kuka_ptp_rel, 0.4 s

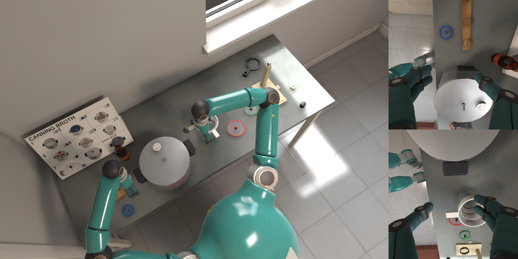R joints 143 85 -82 115 120 -100 81, 421 -223 225, 0 0 -100, 95 -30 0, 77, tips 0 -47 145, 12 47 146, -12 47 146. L joints 142 67 -83 95 -63 100 42, 501 157 233, 0 -1 -100, 95 -31 0, 80, tips 0 49 145, 12 -48 147, -12 -48 147. Torso joints 350. Base. Camera 66 132 1424, 30 -27 -92, -75 -66 -5

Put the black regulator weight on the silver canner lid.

R: PTP_REL {A1 -1.96, A2 19.97, A3 1.09, A4 6.40, A5 -1.00, A6 -4.97, A7 -12.68}
R: GRIP(77.0)
L: PTP_REL {A1 -1.00, A2 19.97, A3 2.57, A4 16.52, A5 1.71, A6 2.39, A7 -3.34}
L: GRIP(80.7)
